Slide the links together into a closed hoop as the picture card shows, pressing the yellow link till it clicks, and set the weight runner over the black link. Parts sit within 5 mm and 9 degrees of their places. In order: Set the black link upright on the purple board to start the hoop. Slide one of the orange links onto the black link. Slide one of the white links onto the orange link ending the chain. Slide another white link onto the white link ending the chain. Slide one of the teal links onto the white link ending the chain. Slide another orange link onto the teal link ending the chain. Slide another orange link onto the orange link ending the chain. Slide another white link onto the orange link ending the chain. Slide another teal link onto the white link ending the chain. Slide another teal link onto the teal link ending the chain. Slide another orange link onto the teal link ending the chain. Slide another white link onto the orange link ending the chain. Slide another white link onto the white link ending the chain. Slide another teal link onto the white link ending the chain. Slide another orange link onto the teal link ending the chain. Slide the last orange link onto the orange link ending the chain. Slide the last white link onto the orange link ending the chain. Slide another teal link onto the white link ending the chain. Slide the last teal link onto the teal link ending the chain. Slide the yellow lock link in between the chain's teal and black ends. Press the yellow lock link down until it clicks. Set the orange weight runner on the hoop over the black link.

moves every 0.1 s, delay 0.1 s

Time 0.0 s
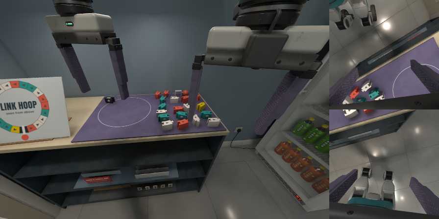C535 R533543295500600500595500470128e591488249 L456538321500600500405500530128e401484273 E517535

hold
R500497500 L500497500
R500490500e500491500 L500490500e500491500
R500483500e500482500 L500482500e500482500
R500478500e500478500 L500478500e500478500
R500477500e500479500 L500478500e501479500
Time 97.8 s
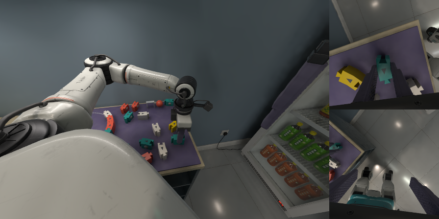C540 R562541272500600500570500428128e591486204 L517609327500600500499500400032e445536344 E546540

L499472500
L493475503
L484480507500502500500
L472488512500504500500
L461495517500505500500
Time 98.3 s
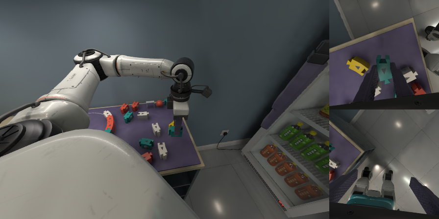C540 R562541272500600500570500428128e591486204 L510597330500600500495500400032e436533342 E546540

L451499522500505501500
L446500525500506501500
L444500525500507501500
L443500525500507501500
L443500525500507501500
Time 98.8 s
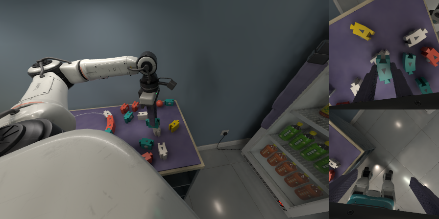C540 R562541272500600500570500428128e591486204 L481597343501600500483500401032e407538328 E546540

L444500526500506501500
L444500526500506501500e471510469
L443500525500507501500e477511471
L443499525501507501500e481509474
L444500526501507501500e485506478
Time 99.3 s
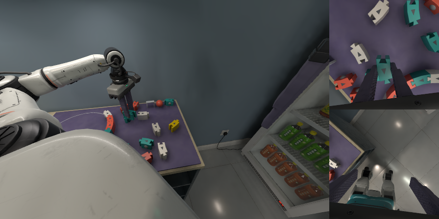C540 R562541272500600500570500428128e591486204 L449597357501600500471500404032e391543311 E546540

L444501526500507501500e490504484
L444500526500507501500e493503488
L444499526501507501500e495501491
L445499526501506501500e497501494
L453501522501505501500
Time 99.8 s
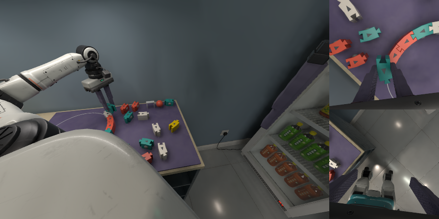C540 R562541272500600500570500428128e591486204 L417597371501600499459500409032e387545304 E546540

L464504518501505501500
L476507513
L487508508501502501500
L495508504
L499507502
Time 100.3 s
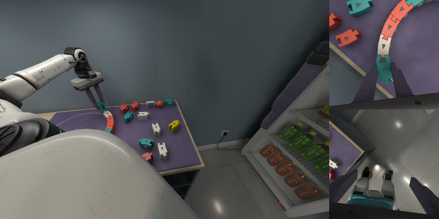C540 R562541272500600500570500428128e591486204 L405601376500600500454500411032e387544304 E546540

hold
hold
hold
L500501500500499500500
L500503500
L500505499
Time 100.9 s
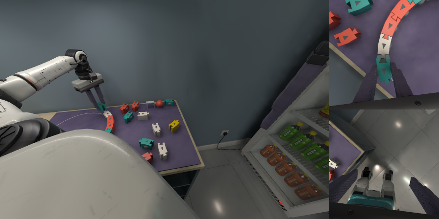C540 R562541272500600500570500428128e591486204 L405602376500600500455500411032e387544304 E546540

L501507499
L500511500
L500515500
L500516500500499500500e500504500
L500516501
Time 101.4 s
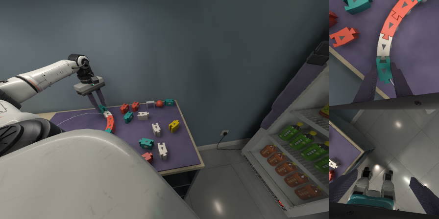C540 R562541272500600500570500428128e591486204 L405608376500600500455500411032e387545303 E546540

L500512501
L500508500500500500512
L500504500
L500501500
hold
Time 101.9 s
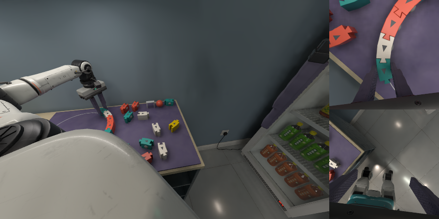C540 R562541272500600500570500428128e591486204 L405612377500600500456500410032e387545304 E546540

hold
hold
hold
hold
L500492500
L501484500
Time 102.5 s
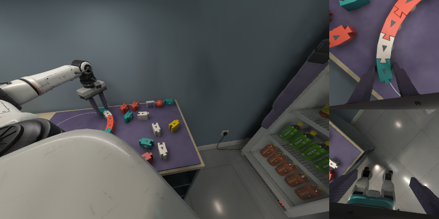C540 R562541272500600500570500428128e591486204 L405611376500600500456500410044e387544304 E546540

L508481499500499500500
L517482499500498500500
L531486502500497500500
L543490504500495500500
L552495506499494500500
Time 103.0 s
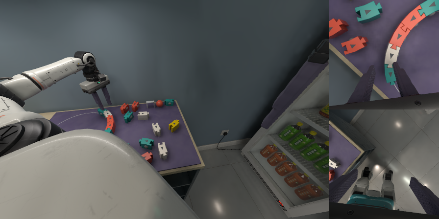C540 R562541272500600500570500428128e591486204 L418603377500600501460500408044e389543308 E546540

L558499508499494500500
L561501510500493500500
L561500511500493499500
L560500512500493499500
L560500514501493499500
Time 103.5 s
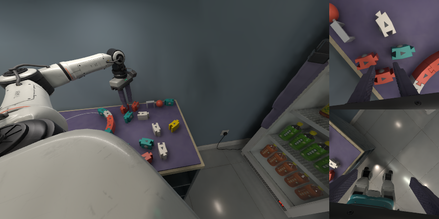C540 R562541272500600500570500428128e591486204 L451602383499600499473499404044e404539325 E546540

Re501500500 L560500516501494499500e541491530
L559500517500494500500e546489528
L558499519501493500500
L558500519501493500500
L558500521501493499500
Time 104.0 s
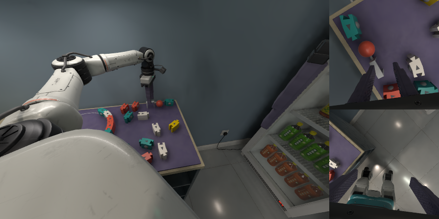C540 R562541272500600500570500428128e591486204 L485602393499600500486499401044e431535341 E546540

L556501522501493499500
L547504520501495500500
L536506517501496500500
L522507512
L512506508501499499500
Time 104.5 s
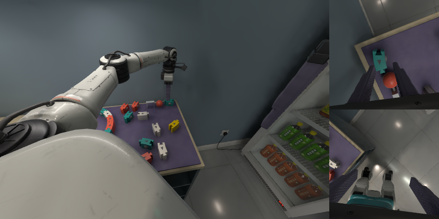C540 R562541272500600500570500428128e591486204 L508605402499600499495499400044e461536344 E546540

L505504505
hold
hold
hold
hold
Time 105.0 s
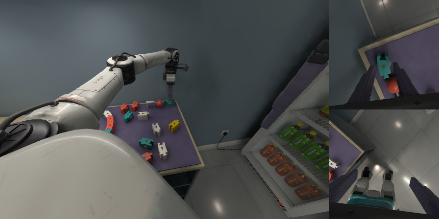C540 R562541272500600500570500428128e591486204 L509606403500600500496500400044e463537344 E546540

L499506501
L499512501
L500514500
L501513500
L500509500
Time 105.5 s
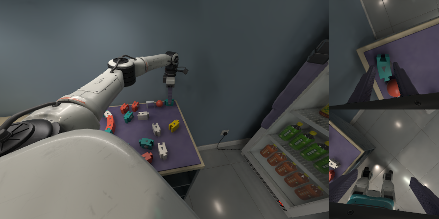C540 R562541272500600500570500428128e591486204 L509611403500600500496500400044e463539344 E546540

L500505500500500500477
L500503500
hold
hold
hold
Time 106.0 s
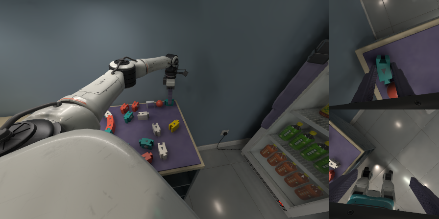C540 R562541272500600500570500428128e591486204 L509613403500600500496500400033e463540344 E546540

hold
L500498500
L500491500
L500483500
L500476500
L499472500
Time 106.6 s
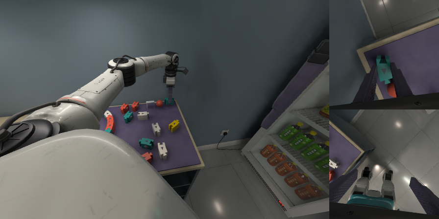C540 R562541272500600500570500428128e591486204 L509607403500600500496500400032e463537344 E546540

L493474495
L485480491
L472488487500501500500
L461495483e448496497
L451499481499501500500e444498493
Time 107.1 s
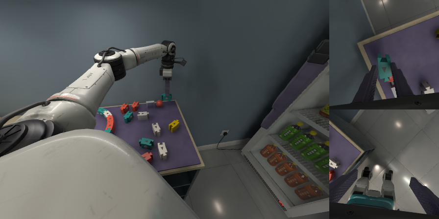C540 R562541272500600500570500428128e591486204 L500597399500600501495501400028e445532344 E546540

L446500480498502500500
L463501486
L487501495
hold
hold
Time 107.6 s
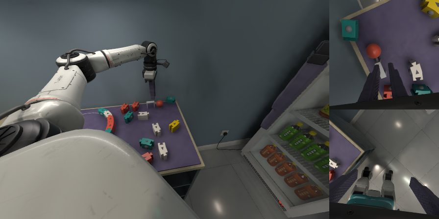C540 R562541272500600500570500428128e591486204 L482597392500600500493500400021e429534340 E546540

hold
L500500500500499499540
L504500500500495497540
L509500499500489494540
L514500499501482490540
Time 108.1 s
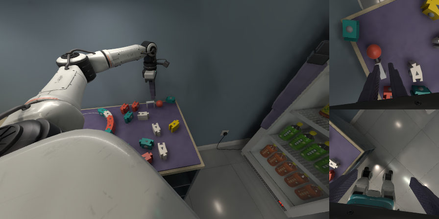C540 R562541272500600500570500428128e591486204 L484597392503600500499500400027e428534339 E546540

L518500500502475486540
L522501502504470483521
L524502505507467482500
L524504508508467484500
L523505512508467487500
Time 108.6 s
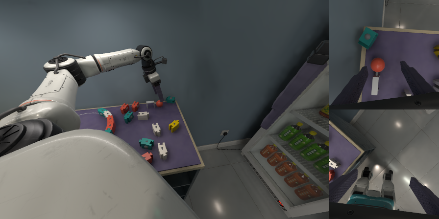C540 R562541272500600500570500428128e591486204 L495598394527595517550501414081e418537335 E546540

L522508516506466492500
L521510518504466495500
L519511518502471498500e530497513
L514510516501476499500e530496512
L509507512501483500500
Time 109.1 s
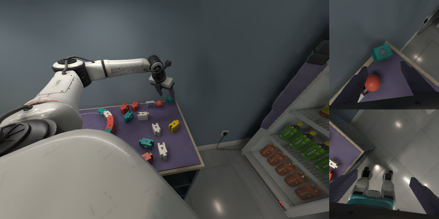C540 R562541272500600500570500428128e591486204 L506603403519589541590500457081e429537340 E546540

L505506507501490500500
L502503504501495500500
hold
hold
L502514507
